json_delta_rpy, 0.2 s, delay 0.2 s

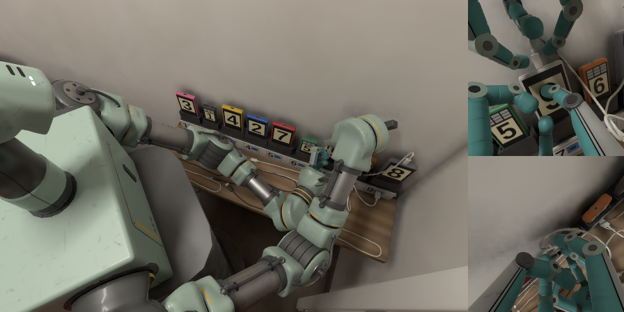R 641 10 1025, 41 38 -83, -55 -62 -56, 31, tips 0 28 103, 19 10 147, -19 10 147. L 618 1 962, 91 41 7, 39 -90 18, 9, tips 0 0 147, 16 -10 108, -17 -10 108. Base. Camera 206 -245 1705, 17 45 -88, 90 -44 -5

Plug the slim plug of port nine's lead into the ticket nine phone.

{"right": {"position": {"x": -8.0, "y": -5.9, "z": 4.3}, "rotation": {"roll": 2.9, "pitch": -3.3, "yaw": -0.1}}, "left": {"position": {"x": -8.8, "y": -4.4, "z": -0.8}}}
